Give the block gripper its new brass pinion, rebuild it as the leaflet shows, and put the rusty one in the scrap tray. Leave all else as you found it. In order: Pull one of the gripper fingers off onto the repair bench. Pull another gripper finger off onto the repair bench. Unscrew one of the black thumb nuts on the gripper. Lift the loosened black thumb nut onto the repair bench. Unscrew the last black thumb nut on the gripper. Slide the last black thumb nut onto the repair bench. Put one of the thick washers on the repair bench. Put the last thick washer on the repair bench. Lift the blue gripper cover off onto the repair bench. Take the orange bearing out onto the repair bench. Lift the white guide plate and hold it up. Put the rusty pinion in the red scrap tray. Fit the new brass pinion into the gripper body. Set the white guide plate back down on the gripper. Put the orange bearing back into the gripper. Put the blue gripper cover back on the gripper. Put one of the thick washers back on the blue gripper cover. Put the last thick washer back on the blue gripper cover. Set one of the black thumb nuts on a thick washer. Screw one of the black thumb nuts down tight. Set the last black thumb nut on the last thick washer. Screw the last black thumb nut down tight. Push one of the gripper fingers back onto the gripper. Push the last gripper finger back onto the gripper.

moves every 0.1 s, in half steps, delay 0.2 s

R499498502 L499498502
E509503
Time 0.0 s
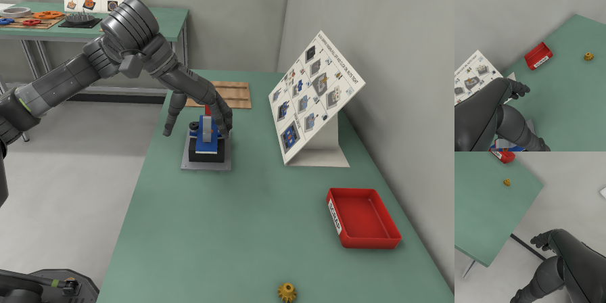C538 R447610267500600500600500503096t515488623i521606624m504606625r487607622l472604602e353562229 L489587374500600500400500497096t515512623i521394624m504394625r487393622l472396602e429573435

E533510
E566521
E599531
E623539
E634542
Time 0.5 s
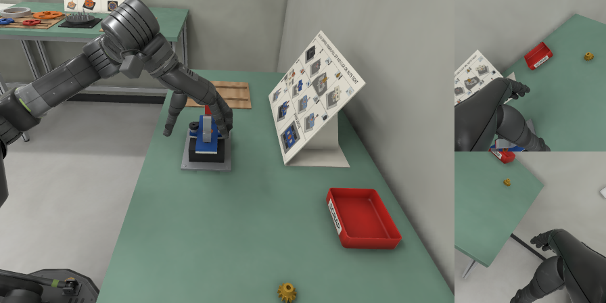C538 R447610267500600500600500503096t515488623i521606624m504606625r487607622l472604602e353562229 L489588374500600500400500497096t515512623i521394624m504394625r487393622l472396602e429573435

E631541
R498496501 E611535
E579524
hold
hold
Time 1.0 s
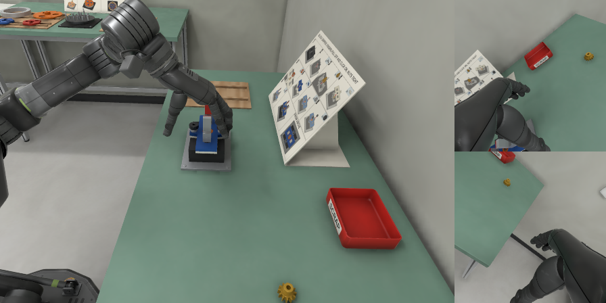C538 R447610267500600500600500503096t515488623i521606624m504606625r487607622l472604602e353562229 L489588374500600500400500497096t515512623i521394624m504394625r487393622l472396602e429573435

hold
hold
hold
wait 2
R496494502 L496492502
R494480501e504502485 L493476502500500497500e506504492
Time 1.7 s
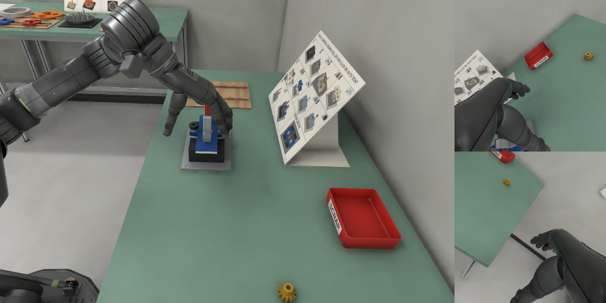C538 R447610267500600500600500503096t515488623i521606624m504606625r487607622l472604602e353562228 L489587374500600500400500497096t515512623i521394624m504394625r487393622l472396602e429573435

R493460502500500497500e508490478 L492458501e508500484
R494444501e508472478 L490444499e505488478
R494438501e509460486 L493438502e502478473
R496444502e508458491 L497446503e499476476
R500454503e505456494 L500456503e497476479
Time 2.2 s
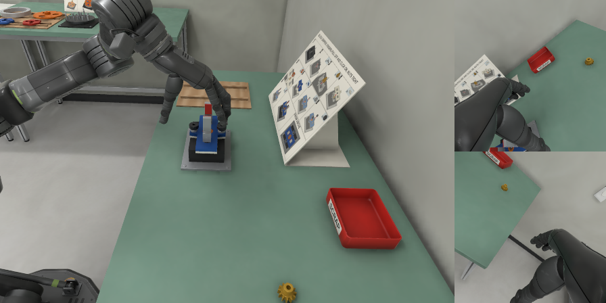C538 R446601266501600500600499503096t515488623i521606624m504606625r487607622l472604602e353560225 L488578374501600500400501497096t515512623i521394624m504394625r487393622l472396602e430572433

R500458503e504454495 L500460503e494474482
R500458503e503452497 L500460503e494474482
R499456502e503452497 L500460503e494474482
R500460503e505454497 L502464501e495478478
R502468501500500500500e507454498 L503470503500500500500e497484479
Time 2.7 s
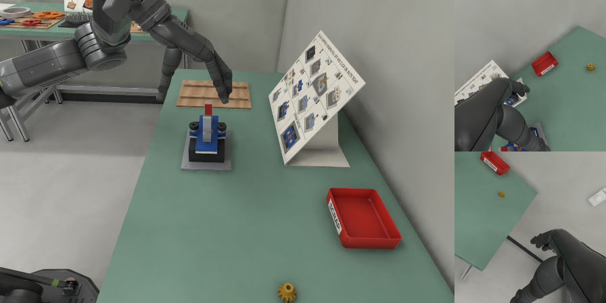C538 R446589266501600500600499503096t515488623i521606624m504606625r487607622l472604602e354548224 L488566374501600500400501497096t515512623i521394624m504394625r487393622l472396602e428565427

R503484503e508472496 L503486503e501500480
Re508494496 L503500503499500502500e504512485
R500500503500500500500
R499496502500500500500
hold
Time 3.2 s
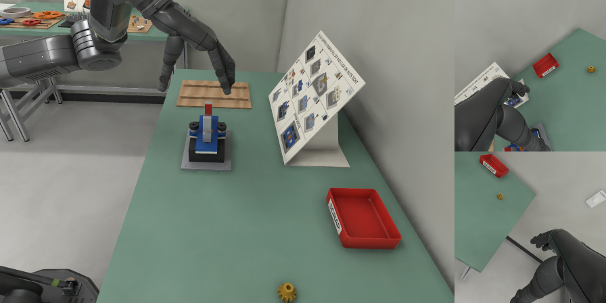C538 R447585266500600500600500503096t515488623i521606624m504606625r487607622l472604602e356540223 L489563374500600500400500497096t515512623i521394624m504394625r487393622l472396602e428563423

hold
B501501501
B505507505
B513516512
B523527521
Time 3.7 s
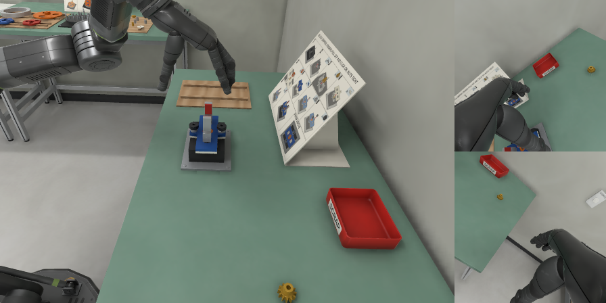C538 R447585267500600500600500503096t515488623i521606624m504606625r487607622l472604602e356540223 L489562374500600500400500497096t515512623i521394624m504394625r487393622l472396602e428564423

B530537528
B535544533
B537547535
B538548536
B536545534
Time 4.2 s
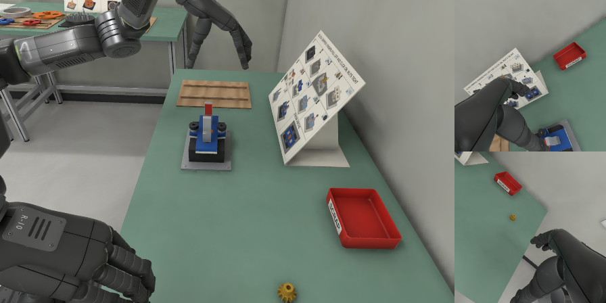C538 R469585297500600500599500513096t515488623i521606624m504606625r487607622l472604602e379539241 L500563408500600499401500487096t515512623i521394624m504394625r487393622l472396602e433564447

B531539530
B525531524
B517522516
B508510507
hold
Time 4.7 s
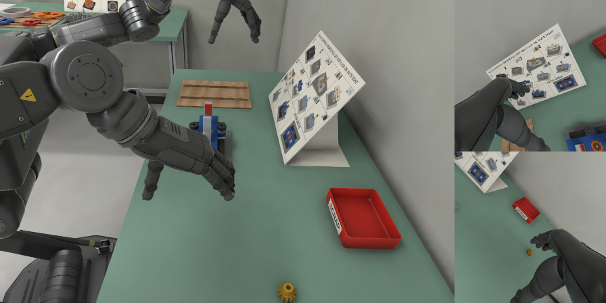C538 R489585333500600500597500523096t515488623i521606624m504606625r487607622l472604602e407540269 L508563447500600499403500477096t515512623i521394624m504394625r487393622l472396602e438563480

hold
hold
hold
hold
hold
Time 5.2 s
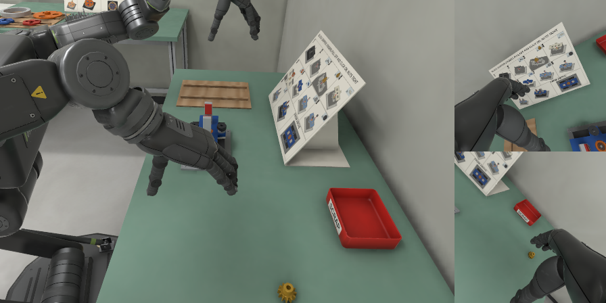C538 R490585334500600501597500524096t515488623i521606624m504606625r487607622l472604602e410540273 L508562447500600500403500476096t515512623i521394624m504394625r487393622l472396602e438563483

hold
hold
hold
hold
hold
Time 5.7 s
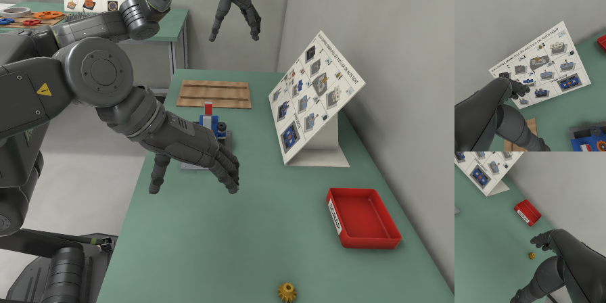C538 R490585335500600500597500524096t515488623i521606624m504606625r487607622l472604602e410540273 L508562448500600500403500476096t515512623i521394624m504394625r487393622l472396602e438563483

Li501500500r500505501
Lm501500500r500528499l501515506
Li502500500m502500500r501560478l505546502
Lr502559452l507563478
Lr504535447l506547454
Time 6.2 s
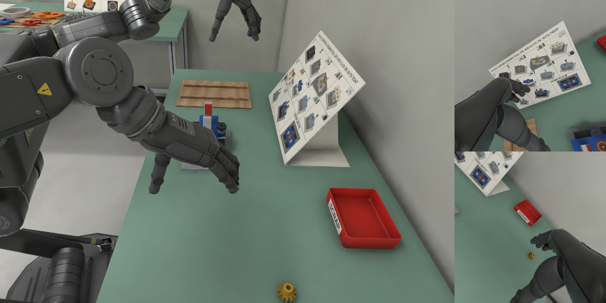C538 R490585335500600500597500524096t515488623i521606624m504606625r487607622l472604602e410540273 L508562448500600500403500476096t515512623i522395624m504394625r487412622l473404606e438563483

Lr502508466l504519457
Ll500501478
Ll501500496
L489498499496502498500t500496501i501507501m500504500r500500499l500500498
L470500488488504497500t500490501i501513501m500510500e488510527
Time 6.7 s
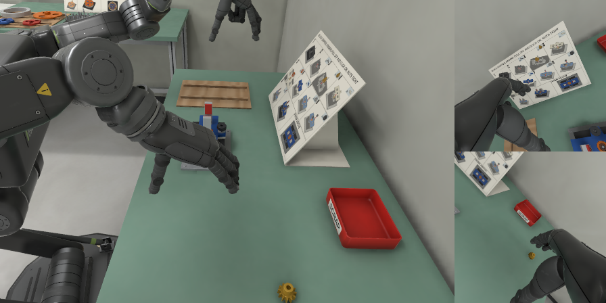C538 R490585335500600500597500524096t515488623i521606624m504606625r487607622l472604602e410540273 L508562448500600500403500476096t515512623i523394624m506394625r490460567l478461562e438563483

L450512481480508498500t500489501i500514501m500512500l500499498e480516546
L436534476476510498500t500487500i500512500m500512500e468524566
L436562476475510497500t500488500i500511500m500512500e463540572
L450584481473510498500t500487500i500511500m500512500e463564567
L466596489474510500500t500486500i500511500m500512500
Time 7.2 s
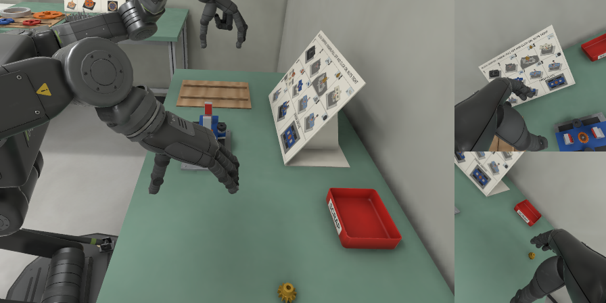C538 R490585335500600500597500524096t515488623i521606624m504606625r487607622l472604602e410540273 L499567443502599486402499482073t515498624i524412626m506408625r490460566l479461560e435567492

L481602495474510500500t500488500i500511500m500512500
L490604500475510497500t500490500i500505500m500511500
L495606504475510497500t500498500i500504500m500505500e457606529
L496604505475510497500t500498500m500503500
L498606507475510497500i500503500
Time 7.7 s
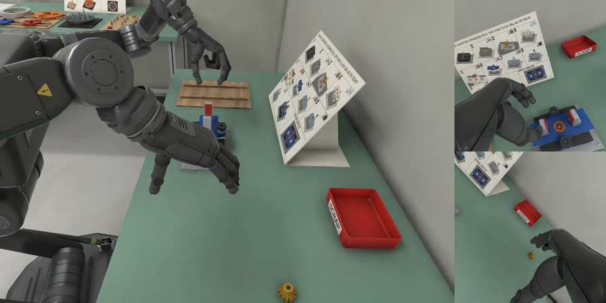C538 R490585335500600500597500524096t515488623i521606624m504606625r487607622l472604602e410540273 L493592440502594465400498490039t515480624i524426626m506426625r490460566l479461560e425587505

L498598507475508497500t501488498i499507499m500507498r500500498l500500498
L496582505475508497500t500499500i500501500m500501500r499500500l500500499
L498558504479508496500t500501500i500498500r500500501
L498528504r500500501l500500501
hold
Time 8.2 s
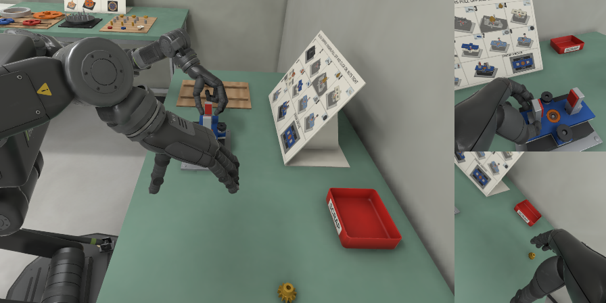C538 R490585335500600500597500524096t515488623i521606624m504606625r487607622l472604602e410540273 L492616441500584445400500499030t516475624i523431625m506431625r490460565l478461559e412610510

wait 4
L497498500
hold
hold
hold
L498498501498500501500
Lt500497500i500503500m500503500
Lt500495500i500505500m500505500
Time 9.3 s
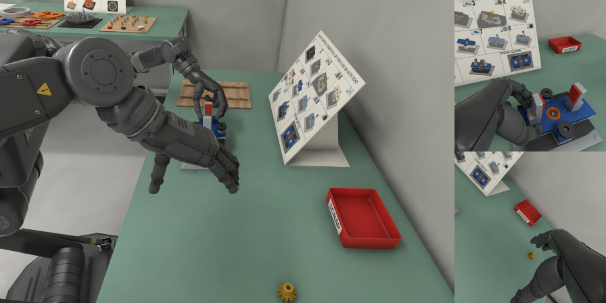C538 R490585335500600500597500524096t515488623i521606624m504606625r487607622l472604602e410540273 L492618441500582443400500500035t515478624i524428625m506429625r490460566l478461560e410613511

L498498501i500505500
Lt500496500i500505500m500505500
Lt500497500i500505500m500505500
Lt500497500i500505500m500505500
Lt500499500i500506500m500505500
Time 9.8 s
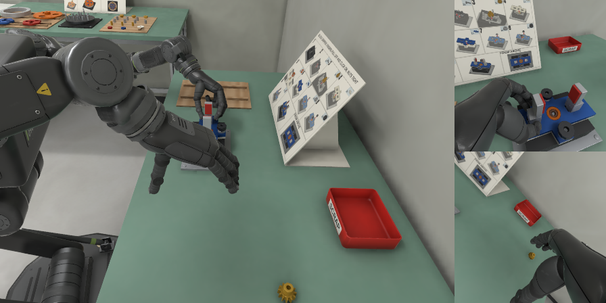C538 R490585335500600500597500524096t515488623i521606624m504606625r487607622l472604602e410540273 L492619441500582443400500500025t515474624i524433625m506434625r490460566l478461560e410613511

Lt500501500i500506500m501500500
Lt500494499i500503499m500503499
Lt501479494i498508497m500509496r500499498l501500498
Lt503466487i497514494m499515493r500500497
Lt504464484i497517493m499516492r500500497l501500497
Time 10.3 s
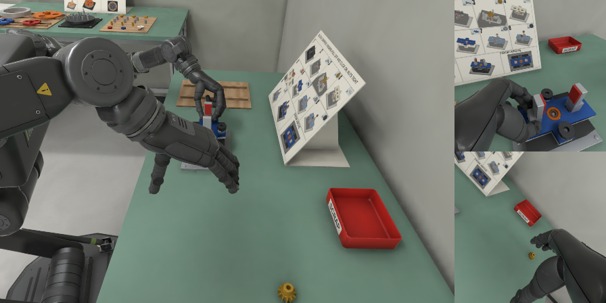C538 R490585335500600500597500524096t515488623i521606624m504606625r487607622l472604602e410540273 L493618441500582443400500500020t515473624i524439626m506438625r490460566l478461560e410613511

Lt504464484i497518492m499518491r500500497
L500496503r500500497l501500498
L498492501r500500497l501500498
L498488501r500500497l500500498
L498484501
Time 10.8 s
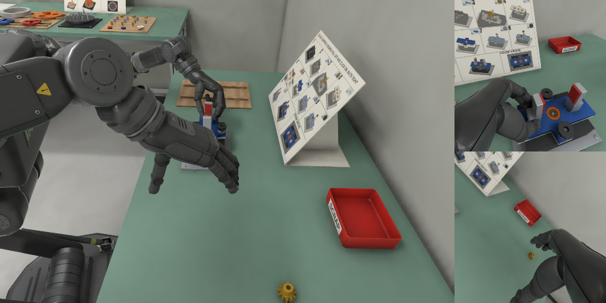C538 R490585335500600500597500524096t515488623i521606624m504606625r487607622l472604602e410540273 L492618441500582443400500500016t515470624i522439625m507439625r490460562l479461556e410613511

L498482501t505465484i499518493r500499497l500500498
L497480502
L496490501
Lr499499498l500499499
L498498501
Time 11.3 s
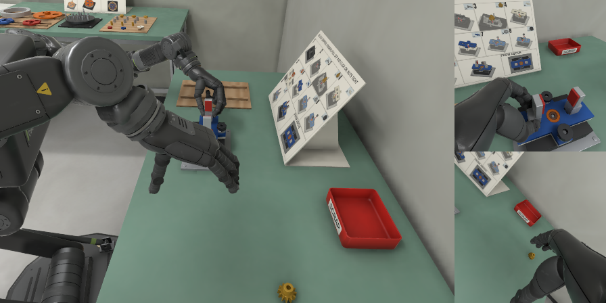C538 R490585335500600500597500524096t515488623i521606624m504606625r487607622l472604602e410540273 L492616441500582443400500500016t515470624i524440625m508439625r490459558l479461553e411612511

hold
Lt506465484r500498499l500499499
hold
hold
L498486501t505469487i497515494m497516492l500499499
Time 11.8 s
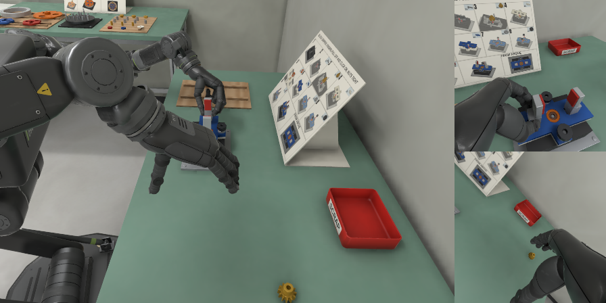C538 R490585335500600500597500524096t515488623i521606624m504606625r487607622l472604602e410540273 L492615441500582443400500500016t515470624i525440625m508439625r490458556l478459552e411612511

L497478500t504472489i497514495m497515493
L497480500t504474490i497513495m498513494
L498490501t504475491i497512496m499512495
Lt504477492
Li498512496m499511495
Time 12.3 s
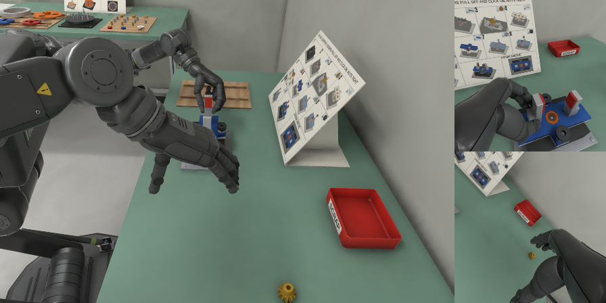C538 R490585335500600500597500524096t515488623i521606624m504606625r487607622l472604602e410540273 L492613441500582443400500500016t516470624i524439625m506439625r490457556l478458551e412610511

Lt502478493
L506498511t502479493i499512496m499510496
L524498527499502498500i498511496
L542498548t502479493i498511496
L559502566499502498500
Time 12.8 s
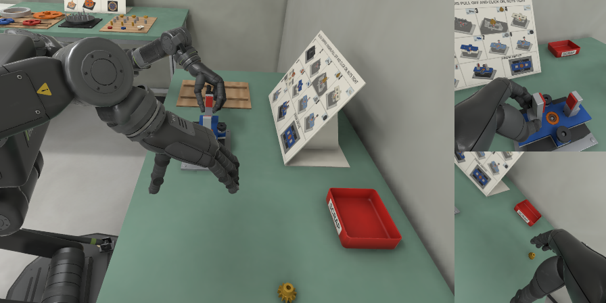C538 R490585335500600500597500524096t515488623i521606624m504606625r487607622l472604602e410540273 L493613441500582443400500500017t517471624i524439626m507440625r490457556l478458550e412610511

L568508574500502497500
L570516577500502497500t501479493
L562536566500502497500
L547560554500502497500
L527576532
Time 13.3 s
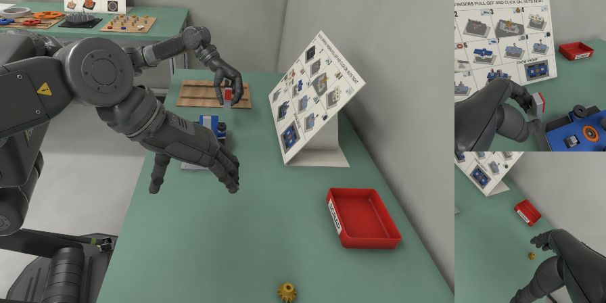C538 R490585335500600500597500524096t515488623i521606624m504606625r487607622l472604602e410540273 L508615457499582442400501503017t517471624i523439626m506440625r490457556l478458550e416608508

L511578514500500497500
L500566503500500497500
L497546500
L498524501t501489497i499505498m500505498
L498510501t500499500i500501500m500501500
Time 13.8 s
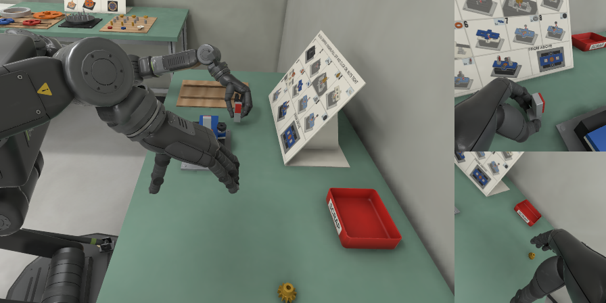C538 R490585335500600500597500524096t515488623i521606624m504606625r487607622l472604602e410540273 L515632464500582442400502504017t516471624i523439626m506440625r490457556l478458550e416614505

Lt500501500i500499500m500499500
Lt500501500i500498500m500498500
Lt500501500i500498500m500498500
Lt500502500i500497500m500497500
Lt499508500i500491500m500491500r500502504l501502503
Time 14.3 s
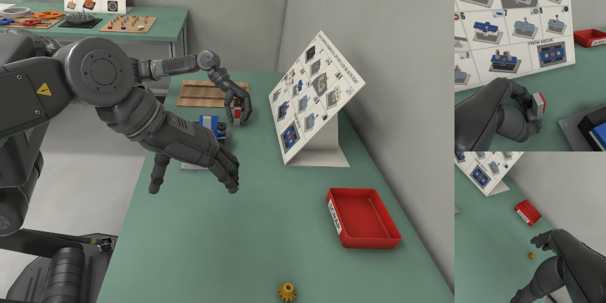C538 R490585335500600500597500524096t515488623i521606624m504606625r487607622l472604602e410540273 L515636464500582442400503504021t516473625i523437626m507438626r490457556l478458550e416615504

L497496500t499507500r500501504l500501503
Lt499503500r500502507l501502505
Lr500500504l500501503
Lr500500504l501502503
Lr500500502l501501503
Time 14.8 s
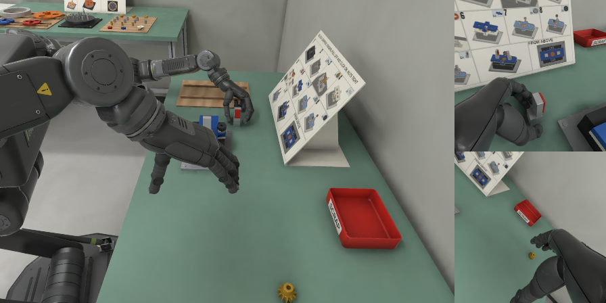C538 R490585335500600500597500524096t515488623i521606624m504606625r487607622l472604602e410540273 L515636464500582442400503504037t515480625i523428626m507429626r490458560l478460554e416616504

Lr500500502
Li500501500
Lr500501501l500500501
Lr500501501l500500501
hold
L498494501r500500501
L498472501e503482508
L498444501
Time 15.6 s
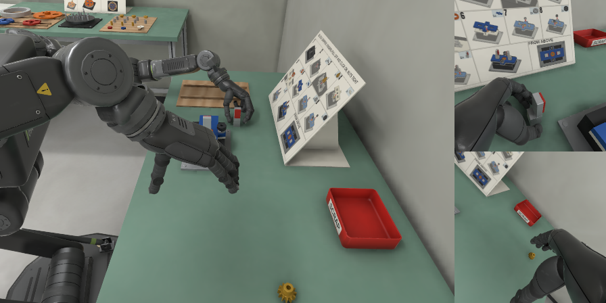C538 R490585335500600500597500524096t515488623i521606624m504606625r487607622l472604602e410540273 L515636464500582442400503504035t515479625i523429626m507428626r490460565l479461559e416615504

L498412501
L497398500
L497388500
L497386500
L495386496
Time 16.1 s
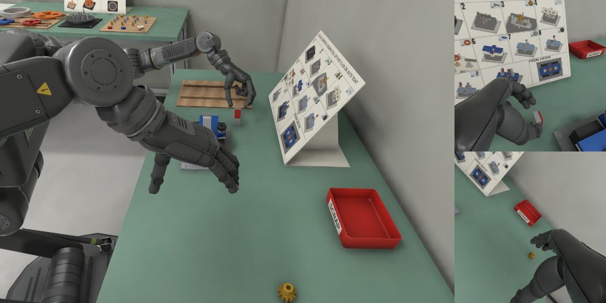C538 R490585335500600500597500524096t515488623i521606624m504606625r487607622l472604602e410540273 L515618464500582442400503504035t515479625i523429626m507428626r490459566l479461559e418608506

L490394487
L477418457500498503500
L462446428e506480501
L453474407
L449488403
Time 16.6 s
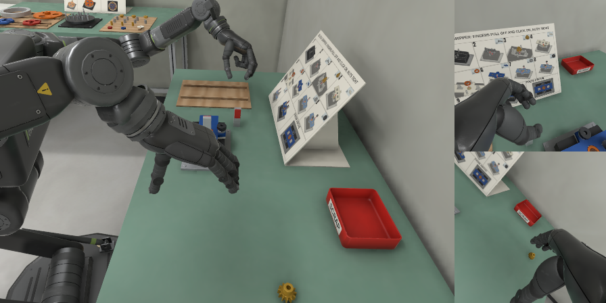C538 R490585335500600500597500524096t515488623i521606624m504606625r487607622l472604602e410540273 L512593459500582442400502503035t515479625i523429626m507428626r490459566l479461559e423596506

L448498401500500500500
L448498401500498500500
L450500400
L451508404498500501500
L459534421500500503500
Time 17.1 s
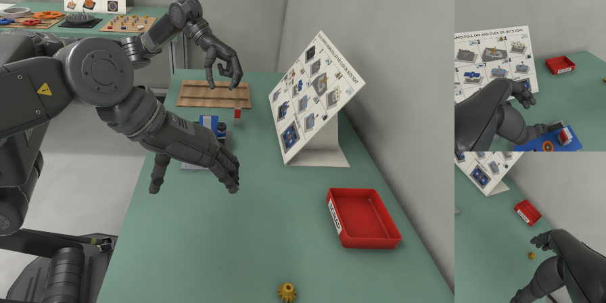C538 R490585335500600500597500524096t515488623i521606624m504606625r487607622l472604602e410540273 L500591434501582443400502501035t515479625i523429626m507428626r490459566l479461559e424597504

L469566443
L482592471e482550499
L493602491498498501500e472554507
L497592502
L497570502
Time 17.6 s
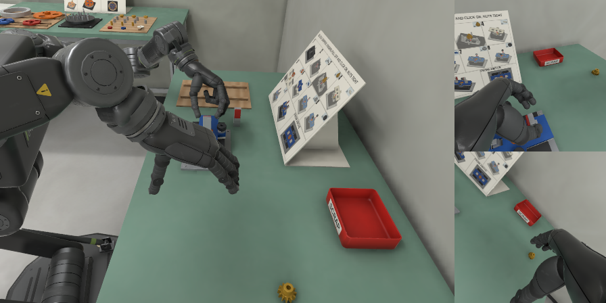C538 R490585335500600500597500524096t515488623i521606624m504606625r487607622l472604602e410540273 L493606418500582443400500501035t515479625i523429626m507428626r490459566l479461559e425604500

L498538501
hold
L498500501
hold
hold
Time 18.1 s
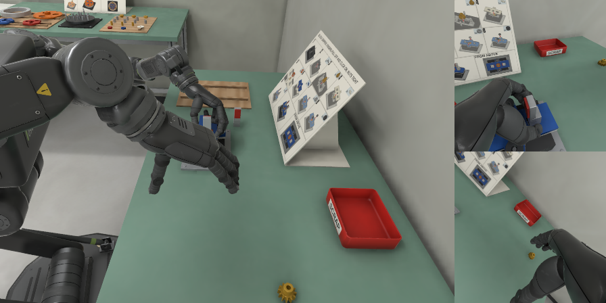C538 R490585335500600500597500524096t515488623i521606624m504606625r487607622l472604602e410540273 L492619418500582442400500500035t515479625i523429626m507428626r490459566l479461559e421613501

hold
hold
L497496502
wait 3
L500498503
L500500503t500496500i500504500m500504500
Lt500494500i500506500m500506500
Li500506500
L498498501502500499500t500495500i500506500m500506500
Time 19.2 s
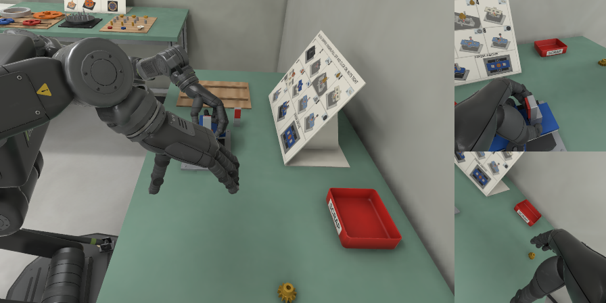C538 R490585335500600500597500524096t515488623i521606624m504606625r487607622l472604602e410540273 L493619418500582442400500500032t515477625i523431626m507430626r490459566l479461559e420613501

Lt500495500i500506500m500506500
Lt500500499i500506500m500506500
Li500506500m500506500
Lt500491498i500505498m499504498
Lt502475493i499509496m499508495r500500497l500499498
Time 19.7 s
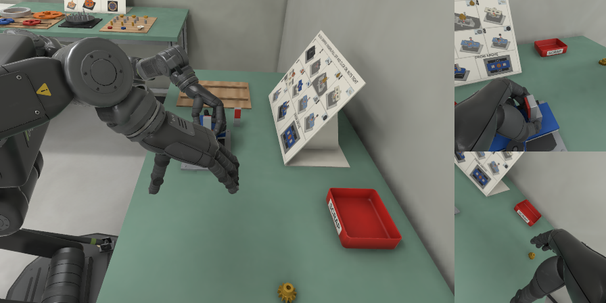C538 R490585335500600500597500524096t515488623i521606624m504606625r487607622l472604602e410540273 L493619418500582443400500500020t515473625i524439626m507439626r490459566l479461559e421613501

Lt504463485i497514493m499513492l501500497
L497496502t505462484i497517493m499516492r500500497l501500497
L497494502t504464484i497518493m499517492r500500497l501499498
L497490502r500500497l501500498
L498486501r500500497l500500498
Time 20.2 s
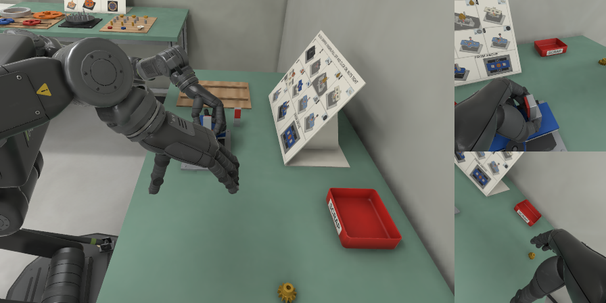C538 R490585335500600500597500524096t515488623i521606624m504606625r487607622l472604602e410540273 L493619418500582443400500500016t515470624i524439625m507439625r490459563l479461556e421613501

L498482501m498517491r500500497l500500498
L498480501
L497486502t505464484r500499497l500499498
L497494502
hold
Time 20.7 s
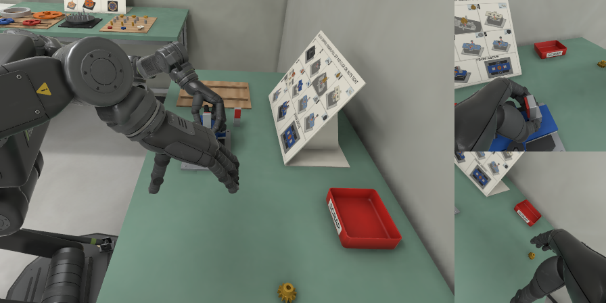C538 R490585335500600500597500524096t515488623i521606624m504606625r487607622l472604602e410540273 L493616418500582443400501500016t515470624i525440625m508439625r490459559l479460553e421611501

Lr499499499l500499499
L498496501
hold
Lt506464484r500499499l500499499
hold
hold
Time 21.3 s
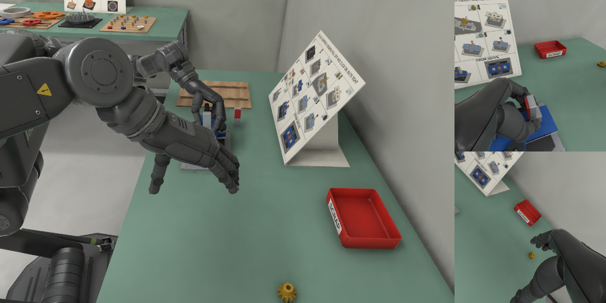C538 R490585335500600500597500524096t515488623i521606624m504606625r487607622l472604602e410540273 L493616418500582443400500500016t515470624i525440625m508439625r490458557l478459551e422611501

L497486502t505468487i496516494m498515493
L497478502t504471488i496514494m498514493
L497480502t504473490i497514495m498513494
Lt504475491i498513495m498512494
Lt504476492m499511495
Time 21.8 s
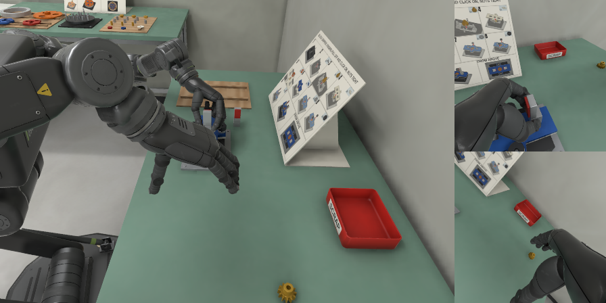C538 R490585335500600500597500524096t515488623i521606624m504606625r487607622l472604602e410540273 L493614418500582443400501500016t516470624i524439626m507439625r490457556l478458551e422610501

Lt503477492i498512495m499510495
Li498512496
L494492515t502478493m499509496
L484484538
L473480569t502479493
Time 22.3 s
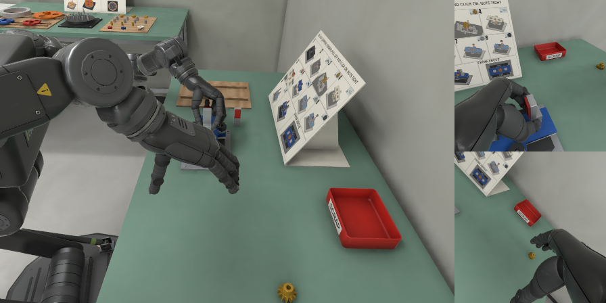C538 R490585335500600500597500524096t515488623i521606624m504606625r487607622l472604602e410540273 L493613418500582443400500500017t516471624i524439625m506440625r490457556l478458551e422610501

L463484595500502500500i498511496
L458492612
L454496614
L456506610500502500500e405488561
L458514609
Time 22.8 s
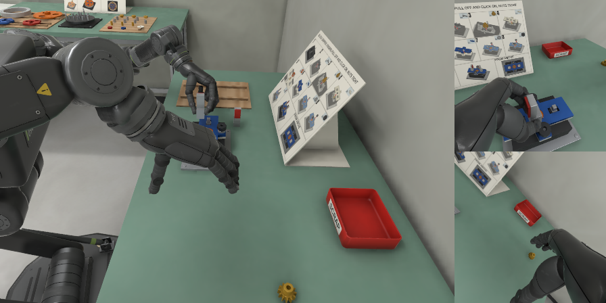C538 R490585335500600500597500524096t515488623i521606624m504606625r487607622l472604602e410540273 L486610437500582443400501501017t516471624i524439626m506439625r490457556l478458551e410608513

L462536598499502498500
L469566577
L481588550
L492594522
L498582504
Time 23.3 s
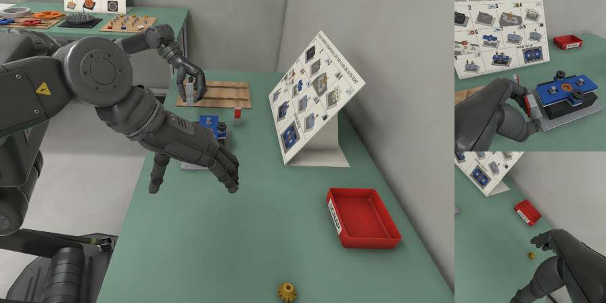C538 R490585335500600500597500524096t515488623i521606624m504606625r487607622l472604602e410540273 L476618462500582442400502502017t516471624i524439626m506439625r490457556l478458551e386607525

L499560498
L500532500t501489497i499506498m500504498
L500512500t499500500i500501500m500501500
Lt500501500i500499500m500499500
L497498500t500501500i500498500m500498500
